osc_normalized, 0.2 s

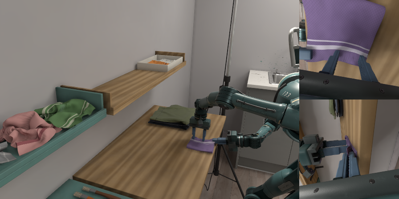R 415 -68 818, 98 6 -18, -17 -19 -97, 4. L 506 -61 820, 0 0 -100, 100 -1 0, 46. Base. Camera 243 1227 1509, 38 -86 -33, -91 -41 1

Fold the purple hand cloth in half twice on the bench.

[0.001, 0.003, 0.008, 0.000, -0.006, 0.000, 0.83, 0.000, -0.001, -0.006, 0.000, 0.000, 0.000, 0.16, 0.000, 0.000, 0.000]
